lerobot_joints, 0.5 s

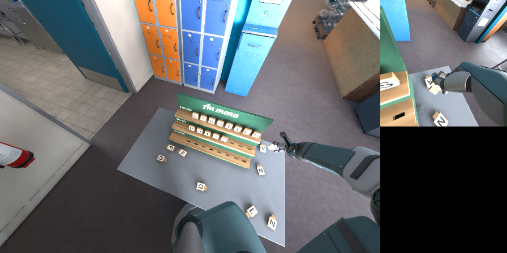R joints -34 32 111 9 41, 498 331 162, -25 32 -92, 97 1 -26, 0, tips 52 61 110, 21 42 64, 4 51 120. Torso joints 710. Base. Head 70 58. Camera -36 238 828, 18 50 -84, 94 -34 0
{"j1.pos": -33.6, "j2.pos": 32.3, "j3.pos": 111.4, "j4.pos": 8.7, "j5.pos": 41.4, "grip.pos": 0, "thumb_x.pos": 52.4, "thumb_y.pos": 61.0, "thumb_z.pos": 109.8, "index_x.pos": 21.1, "index_y.pos": 41.8, "index_z.pos": 63.7, "middle_x.pos": 4.1, "middle_y.pos": 51.4, "middle_z.pos": 119.8, "t1.pos": 710.3, "forward.pos": 0.0, "left.pos": 0.0, "turn_left.pos": 0.0, "pan.pos": 69.9, "tilt.pos": 57.6}

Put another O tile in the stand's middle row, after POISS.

{"j1.pos": -43.7, "j2.pos": 21.7, "j3.pos": 130.9, "j4.pos": -19.5, "j5.pos": 26.1, "grip.pos": 0, "thumb_x.pos": 46.9, "thumb_y.pos": 64.1, "thumb_z.pos": 109.3, "index_x.pos": 21.1, "index_y.pos": 41.9, "index_z.pos": 63.7, "middle_x.pos": 4.5, "middle_y.pos": 49.6, "middle_z.pos": 118.9, "t1.pos": 710.2, "forward.pos": 0.0, "left.pos": 0.0, "turn_left.pos": 0.0, "pan.pos": 69.8, "tilt.pos": 57.6}
